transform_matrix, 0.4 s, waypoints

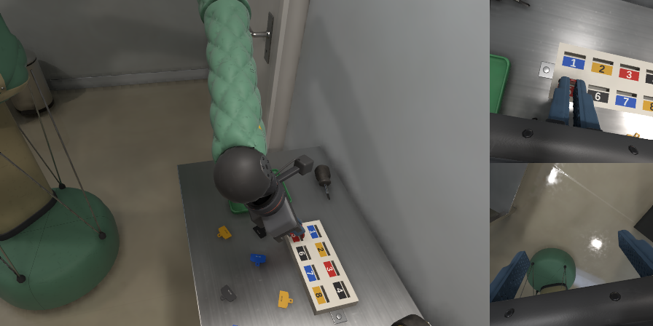R 784 -406 1088, 0 0 -100, 0 -100 0, 110. L 1011 95 911, 40 40 -82, 70 -71 -1, 7. Camera 1093 -295 1450, -33 63 -70, 86 51 5
right matrix: 1.000 0.000 -0.002 0.784 0.000 -1.000 0.001 -0.406 -0.002 -0.001 -1.000 1.088; gripper: 0.110
left matrix: 0.591 0.701 0.399 1.011 0.575 -0.713 0.401 0.095 0.566 -0.008 -0.825 0.911; gripper: 0.007

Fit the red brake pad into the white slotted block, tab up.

right matrix: 1.000 0.000 -0.001 0.784 0.000 -1.000 0.000 -0.406 -0.001 0.000 -1.000 1.088
left matrix: 0.591 0.701 0.399 1.010 0.575 -0.713 0.401 0.095 0.566 -0.008 -0.825 0.905; gripper: 0.000
